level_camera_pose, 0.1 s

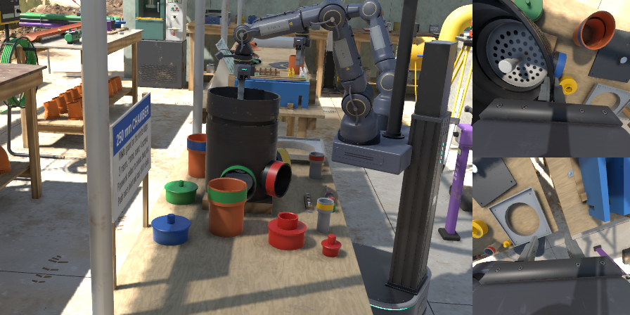R 315 359 2665, 0 100 0, 36 0 93, 54. L 32 405 2021, -2 100 -2, -13 1 99, 5. Base. Camera 1420, 1 30 95, 100 -4 0
R579590916500600500536500593054 L508601755498600498487501599005 B500500500

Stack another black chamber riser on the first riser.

L508604755499600499489501599001
